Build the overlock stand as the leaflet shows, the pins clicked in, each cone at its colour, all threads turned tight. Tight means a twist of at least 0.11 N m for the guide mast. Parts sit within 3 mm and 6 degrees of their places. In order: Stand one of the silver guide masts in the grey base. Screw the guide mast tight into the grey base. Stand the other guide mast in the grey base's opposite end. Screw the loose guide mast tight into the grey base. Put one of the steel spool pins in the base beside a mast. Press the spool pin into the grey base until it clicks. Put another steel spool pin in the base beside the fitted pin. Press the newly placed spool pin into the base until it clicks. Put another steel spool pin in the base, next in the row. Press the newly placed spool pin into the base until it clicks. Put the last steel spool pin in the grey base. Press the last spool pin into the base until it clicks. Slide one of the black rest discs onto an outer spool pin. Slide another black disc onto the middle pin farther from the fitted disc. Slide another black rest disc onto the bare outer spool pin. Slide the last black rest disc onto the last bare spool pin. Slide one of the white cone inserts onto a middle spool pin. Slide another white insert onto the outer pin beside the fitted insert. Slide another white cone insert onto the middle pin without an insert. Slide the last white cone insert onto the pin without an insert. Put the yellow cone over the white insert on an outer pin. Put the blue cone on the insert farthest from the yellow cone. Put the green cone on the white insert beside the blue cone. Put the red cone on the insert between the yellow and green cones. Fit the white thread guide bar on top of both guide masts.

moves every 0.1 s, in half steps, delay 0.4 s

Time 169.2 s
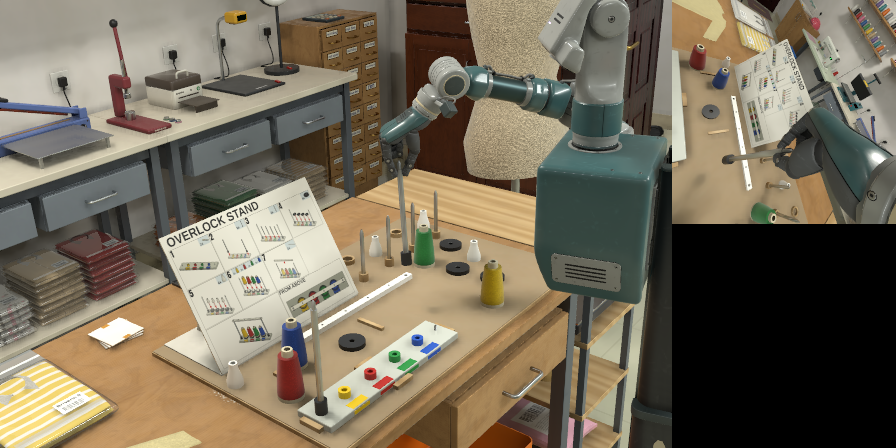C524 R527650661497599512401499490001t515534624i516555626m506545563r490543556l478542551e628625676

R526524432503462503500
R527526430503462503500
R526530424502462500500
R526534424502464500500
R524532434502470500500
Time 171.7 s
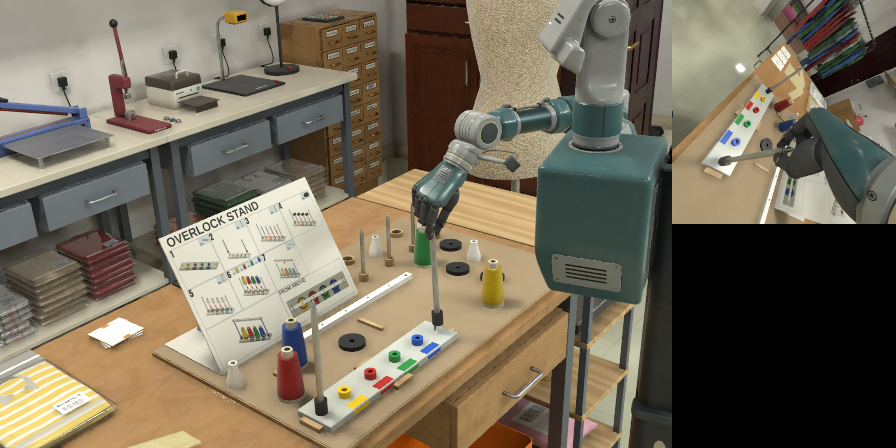C524 R540669625479597512433495426000t515535624i517556626m506545563r490543556l478542551e636627674

R494502499
R495502497
R499504496
R501504496
hold
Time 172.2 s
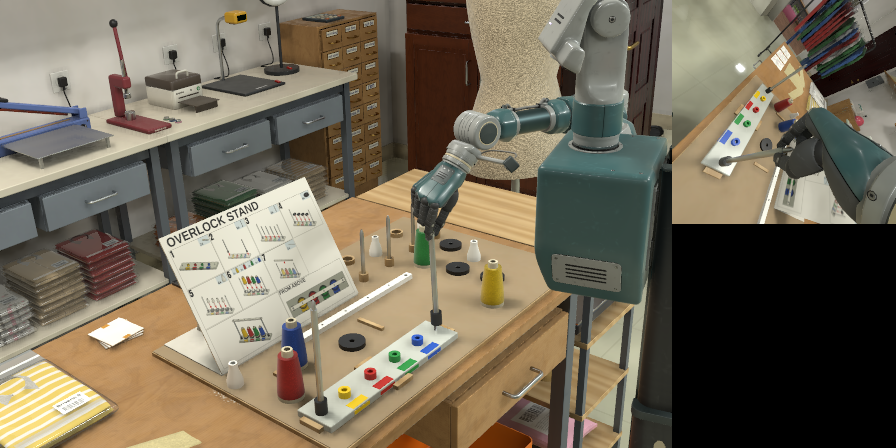C524 R539669625479597512433495426000t515535624i517556626m506545563r490543556l478542551e636627674

R500502498
Rt503515495
R501502496
R501498496
hold
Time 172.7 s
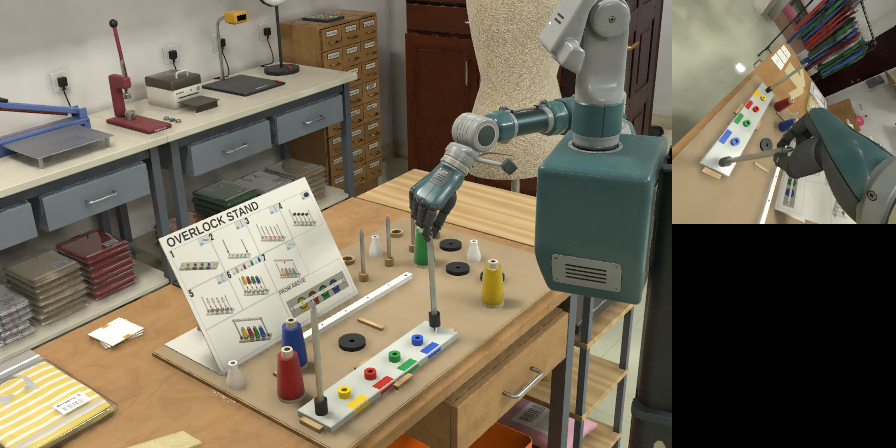C524 R538670625479597512433495426000t515535624i517556626m506545563r490543556l478542551e635627674

hold
hold
hold
hold
R501494496
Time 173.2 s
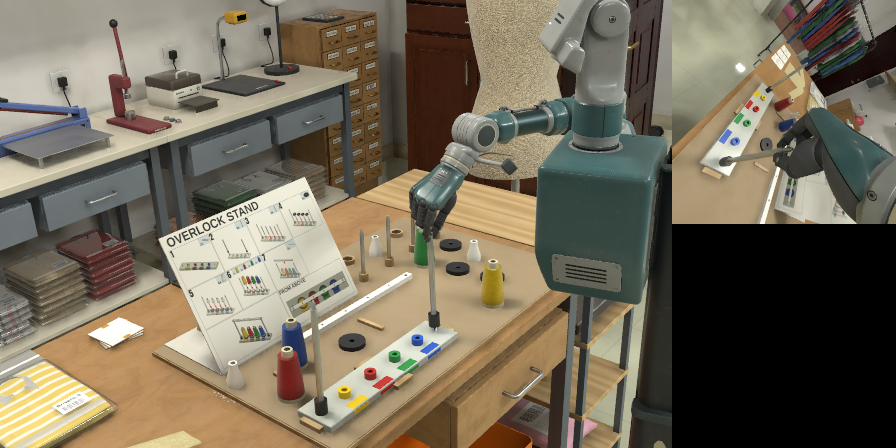C524 R538671625479597512433495426001t516535624i517556626m506545563r490543556l478542551e635627674

R501488496
hold
R501494496
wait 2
R501500496
R501502496
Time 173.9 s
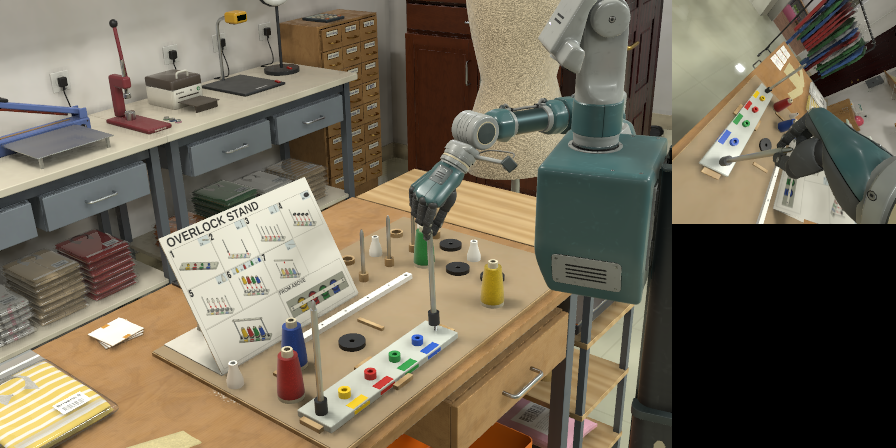C524 R538669625479597512433495426001t516535624i517556626m506545563r490543556l478542551e635627674

R501506496
R501506496
R501504496
R501504496
hold
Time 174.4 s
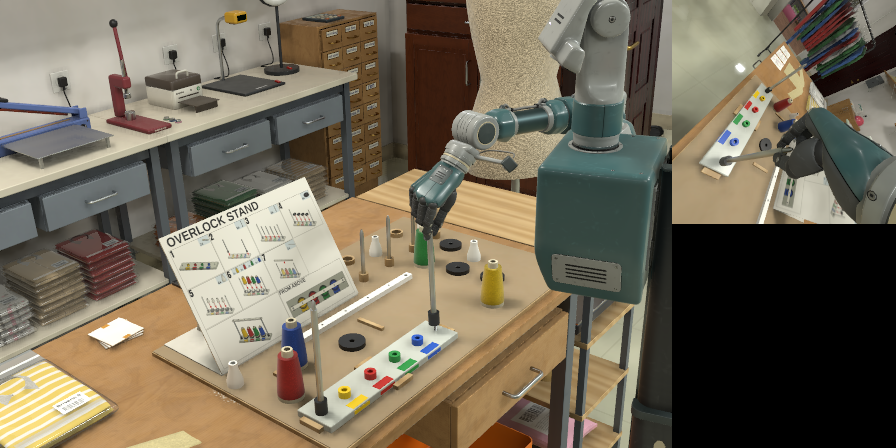C524 R538669625479597512433495426001t516535624i517556626m506545563r490543556l478542551e635627674

R500502498
R500502498
R501498496
R501498496
hold
hold
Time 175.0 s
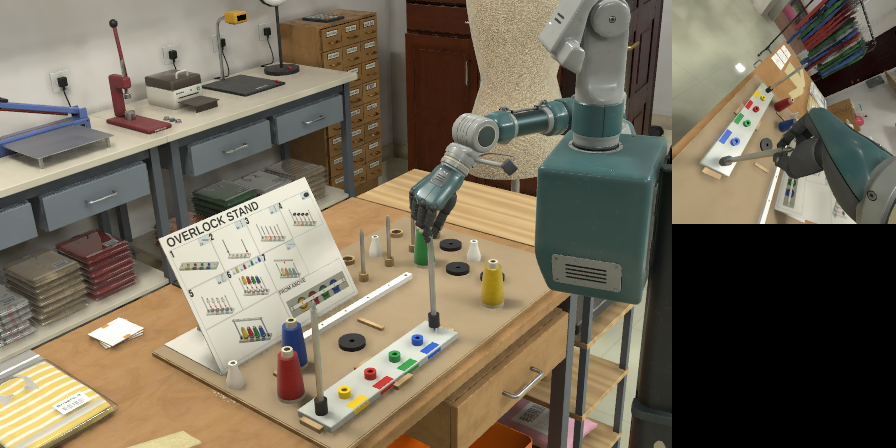C524 R538671625479597512433495426000t516535624i517556626m506545563r490543556l478542551e635627674

hold
hold
R501494496
R501488496
hold
R500494498
R500498498
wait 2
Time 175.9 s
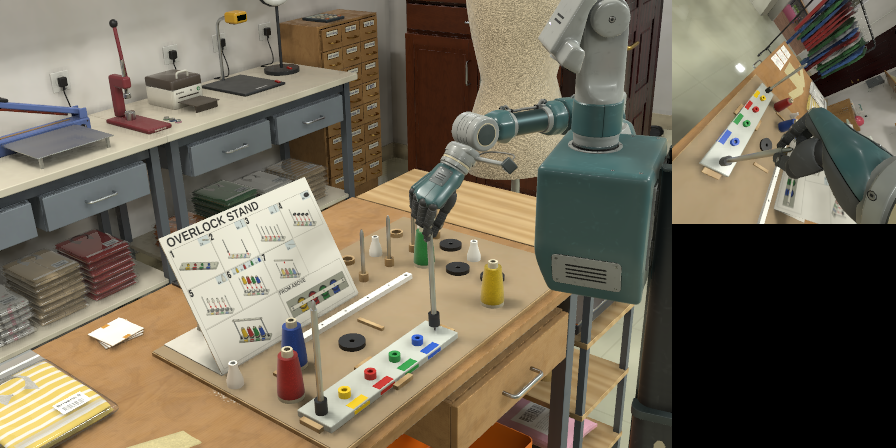C524 R538670625479597512433495426001t516535624i517556626m506545563r490543556l478542551e635627674

hold
hold
R503502495
R505502495
R505502495
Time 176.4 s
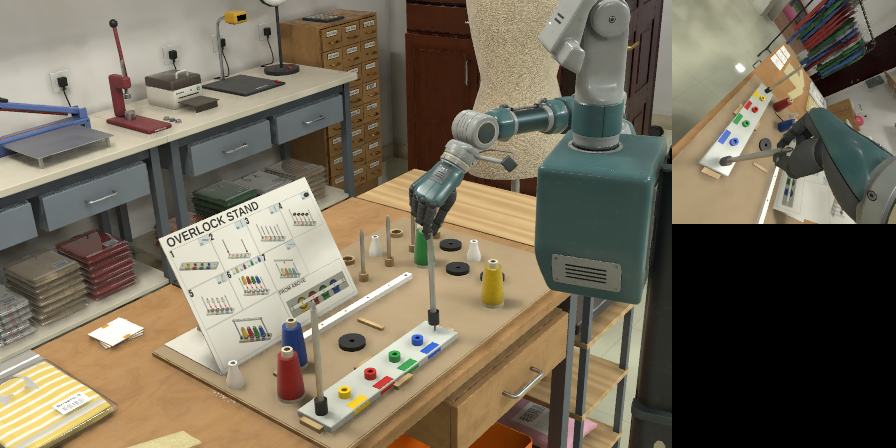C524 R538669625479597512433495426001t516535624i517556626m506545563r490543556l478542551e635627674

R503504495
R503504497
R501504496
R501502496
R501502496
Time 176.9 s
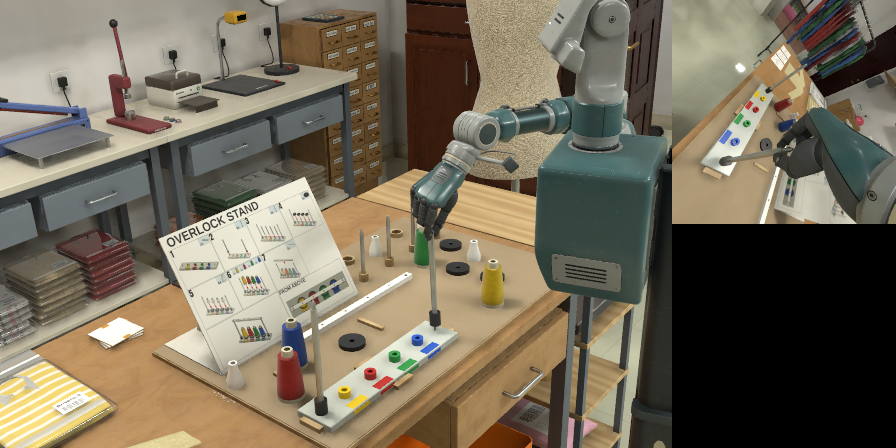C524 R539670625479597512433495426001t516535624i517556626m506545563r490543556l478542551e636627674

R501502496
R501502496
R501502496
R501502496
R501502496
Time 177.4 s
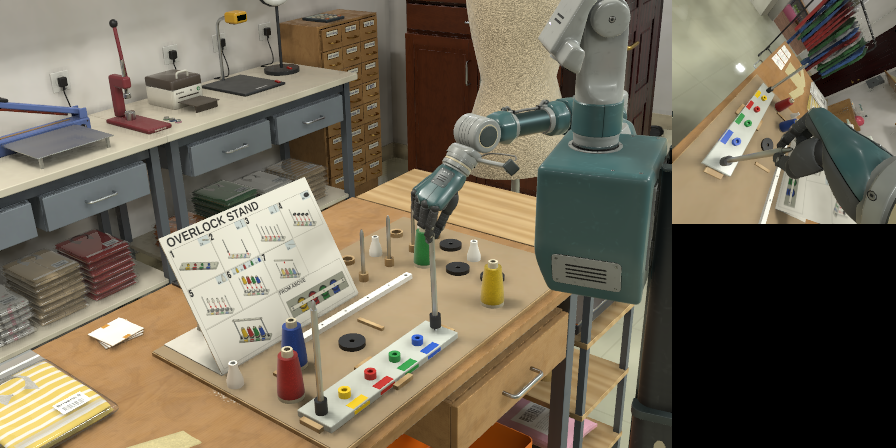C524 R539671625479597512433495426001t516535624i517556626m506545563r490543556l478542551e636627674

R501502496
R501502496
R503502497
R507504497
R509504498
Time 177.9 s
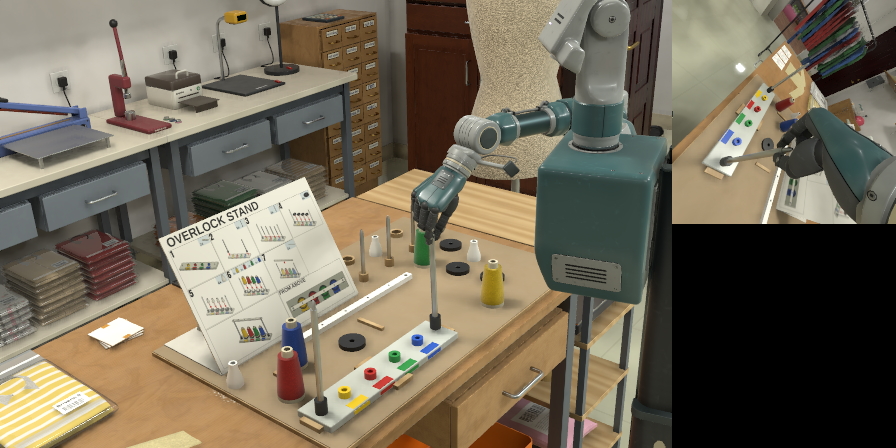C524 R539672625479597512433495426001t516535624i517556626m506545563r490543556l478542551e636627674

R499498496t500516495i501486494
R495498495
hold
hold
hold
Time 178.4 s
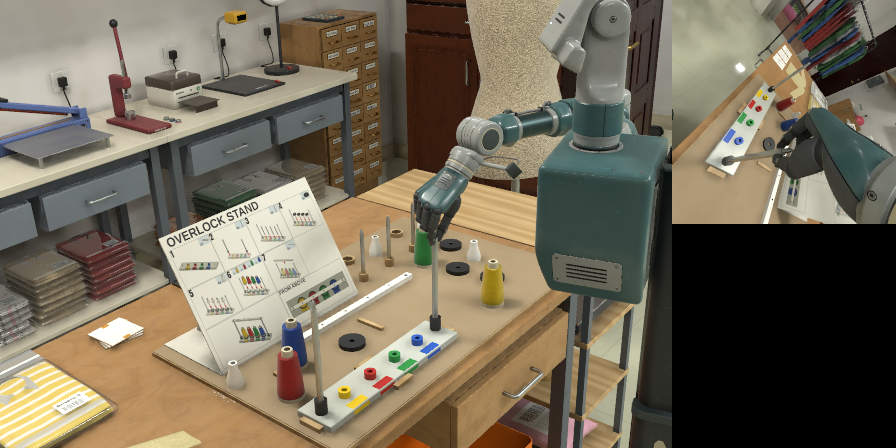C524 R540672625479597512433495426001t516533624i517554625m506545563r490543556l478542551e637627674

hold
R499498496
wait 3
R497500497499500498500t501514496i502488495
Rt501506498i501495498
R497500497497500495500t500499500i500501500
R497498497496500493500t500499500
R496498499494500490500t500499500i500502500
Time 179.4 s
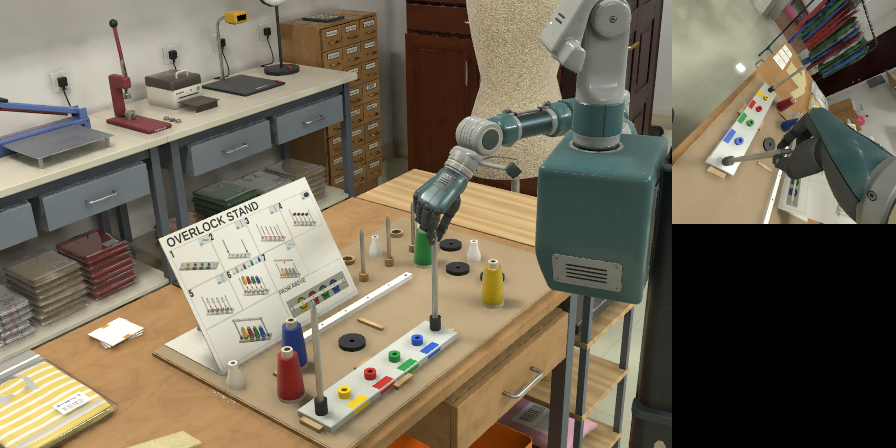C524 R540672625479597512433495426002t515532624i516553625m506545563r490543556l478542551e637627674

R498500500494500490500t500499500i500503500
R500500500496500491500t500497500i499505500
R502498499496498491500i499504500
R500498498496500491500t500499500i499505500m500500502r500499502l500499501
R500498498494500492500t500502499i500504500m500501504r500498506l501497503
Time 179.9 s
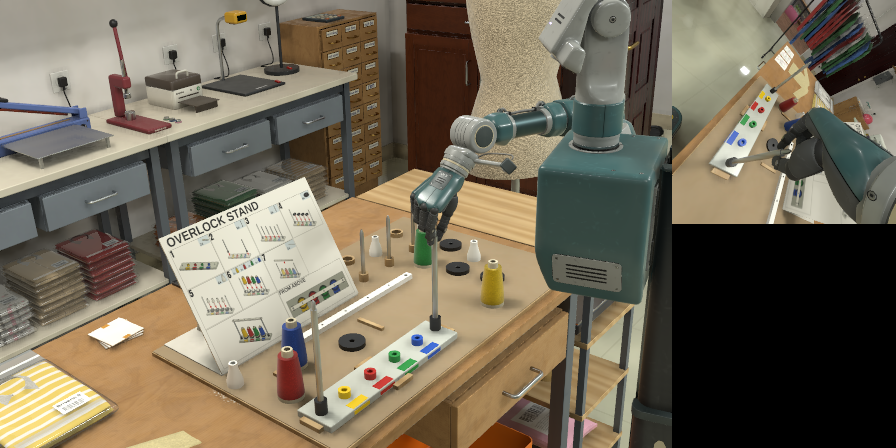C524 R540672625485599509433497426005t515529625i516555625m506545563r490543556l478542551e634628675

R500498498494500492500t500503500m500499504r500499504l501498505
R500500498496500491500i500502501m500499507r500497504
R500500498497500493500r500498504l500500502
R500500498497500495500m500501504l500500503
Rm500500502
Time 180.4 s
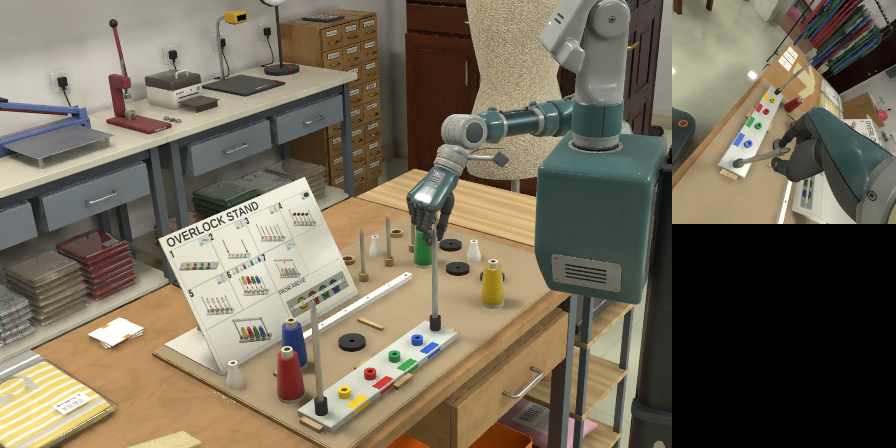C524 R540673625493600504433498426010t515527624i516561625m506545565r490542558l478540552e631629675

R501498496m500500502r500500502l500500503
hold
Rr500501501
Rt500504500i500495500m500500501
Rt499506500i500493500
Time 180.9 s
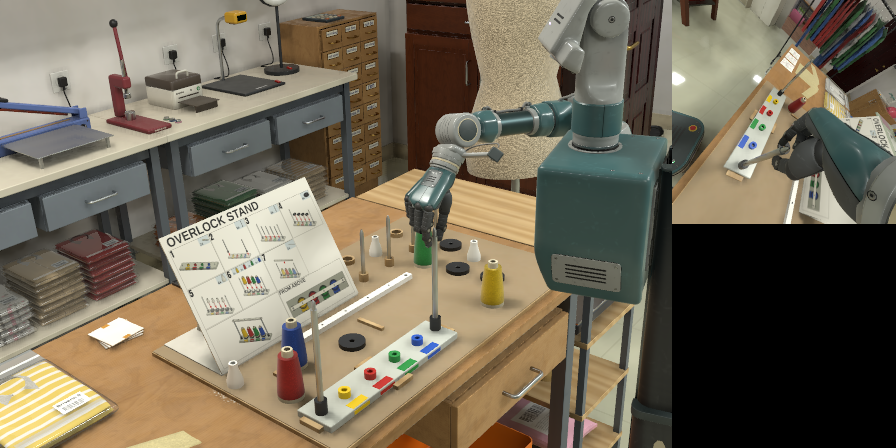C524 R540673625499600501433500426009t515530625i516563626m506544572r490540564l479539558e630630676

Ri500493500
Rt500501499i501493499
Rt500503499
Rt501510497i502492497m500500499r500500499l501500499
Rt501516495i502487495m500500497r500500497l501500497
Rt502519494i503484494
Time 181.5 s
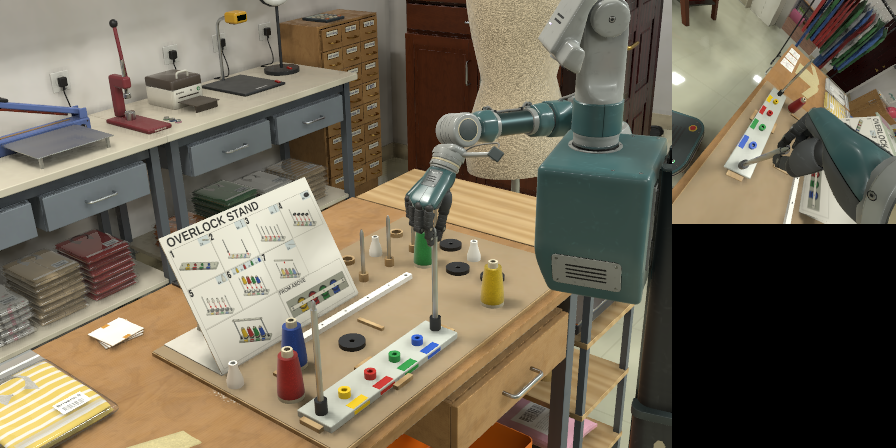C524 R540672625499600501433500426002t515533625i516557626m506544574r490540566l478539559e630630676

Rm500500497r500500497
Rm500500497r500500497l500500498
Ri501484493m500500497l501500498
Rm500500497r500500497l501501498
Rm500500497r500500497l500501498
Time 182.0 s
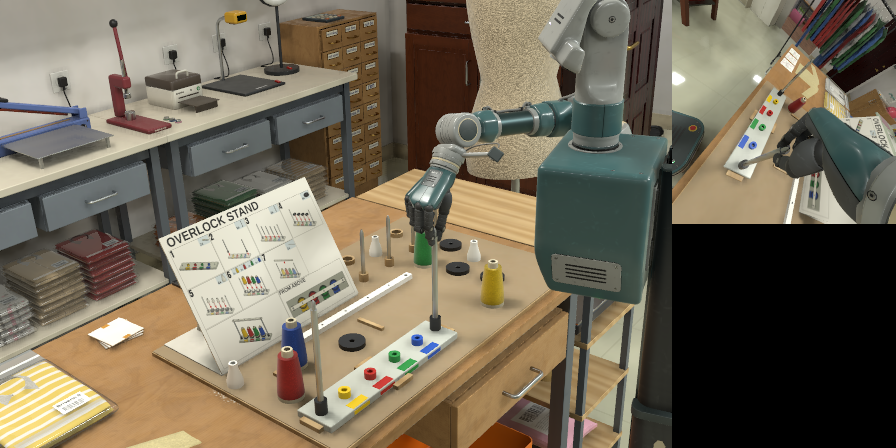C524 R540673625499600501433500426001t515534624i517555626m506544571r490540563l479539557e630630676

hold
Ri503485494m500500497r500501497l500500498
hold
Rm500500497l500501498
hold
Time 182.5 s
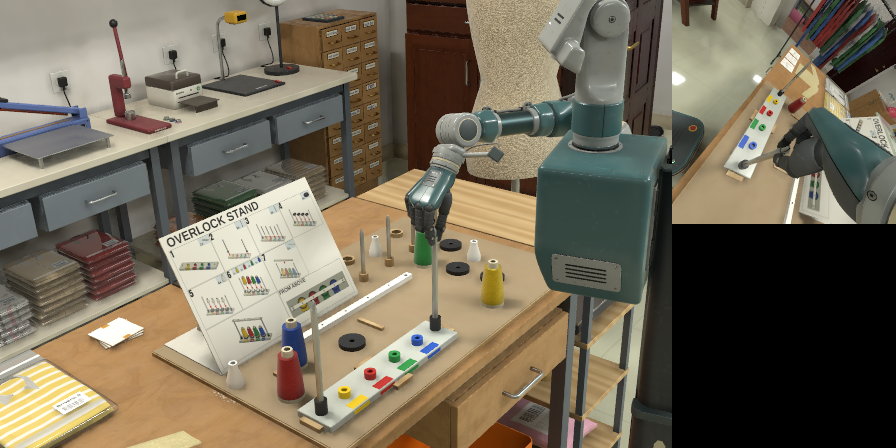C524 R540673625499600501433500426001t515534625i516555626m507544567r490540559l479540554e630630676

Rm500501498r499501499
hold
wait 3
Rt501509498i501492497m500500501r500500501l500500501
Rt500496500i501504500m500500502r500499502l500499502
Rt498496500m500500503r500499503
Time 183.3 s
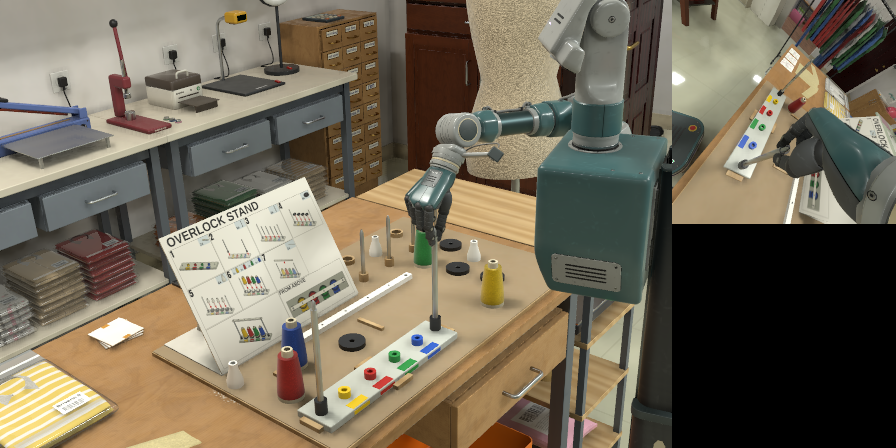C524 R540673625499600501433500426001t515534625i517555626m507545562r490542556l478541551e629630676

Rt495498500i505503500l501499502
Rt492502500i508499500m500499502r500500502
Rt491505500i509495500m500499502l501500502
R500500498t494506500i505494500r500500502
Rt501508499i499491498m500500502
Rt509512498i494487496
Rt513514497i492485494
